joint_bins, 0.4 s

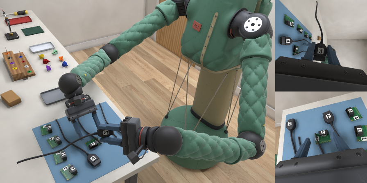R joints 62 11 -51 71 -98 74 -44, 937 151 45, 2 71 -70, 100 -3 0, 67. L joints 42 34 -14 90 -89 60 32, 954 287 175, 55 -81 -21, -13 -33 94, 35. Torso joints 552. Camera 1215 772 769, -50 -61 -61, -79 61 4

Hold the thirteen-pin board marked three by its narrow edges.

125 126 126 125 127 124 125 156 128 128 128 128 128 128 128 60 128
